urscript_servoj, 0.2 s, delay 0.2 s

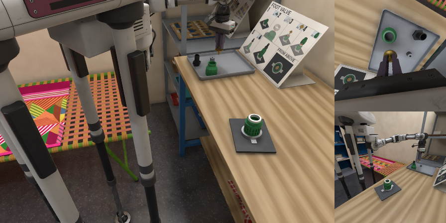R joints -51 99 86 99 -99 -92 -48, 759 8 140, 1 0 -100, 0 100 0, 11. Torso joints 620. Base. Camera -198 -593 621, 55 56 -62, 69 -72 -4
servoj([-0.8887, 1.7263, 1.4937, 1.7222, -1.7277, -1.6113, -0.8442])
rq_move(230)
set_torso([0.620])
set_base([0.000, 0.000, 0.0000])

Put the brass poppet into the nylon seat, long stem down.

servoj([-0.8253, 1.7570, 1.4598, 1.9722, -1.7801, -1.5880, -1.1603])
rq_move(255)
set_base([0.000, 0.000, 0.0001])
